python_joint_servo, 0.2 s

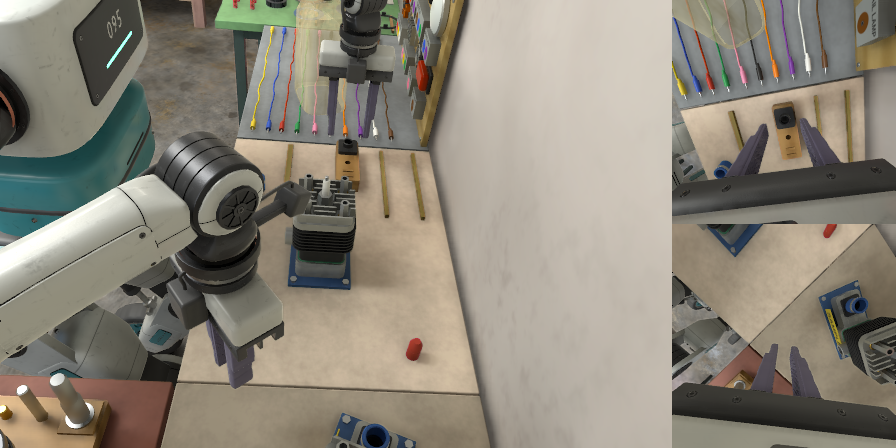R joints 123 79 -113 126 -80 94 7, 340 -340 138, 0 0 -100, 63 -78 0, 22. L joints 97 45 -98 100 -86 86 -36, 472 212 82, 0 0 -100, 100 -2 0, 56. Torso joints 278. Base. Camera 417 -621 644, 4 71 -70, 100 2 8
right.servo_j([2.144, 1.384, -1.966, 2.203, -1.389, 1.644, 0.127])
right.gripper.move(0.022)
left.servo_j([1.687, 0.780, -1.711, 1.749, -1.502, 1.499, -0.630])
left.gripper.move(0.056)
torso.move(0.278)
base.move(0.000, 0.000, 0.000)

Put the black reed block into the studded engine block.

right.servo_j([2.141, 1.383, -1.968, 2.205, -1.392, 1.641, 0.128])
left.servo_j([1.689, 0.790, -1.732, 1.745, -1.503, 1.478, -0.609])
torso.move(0.279)
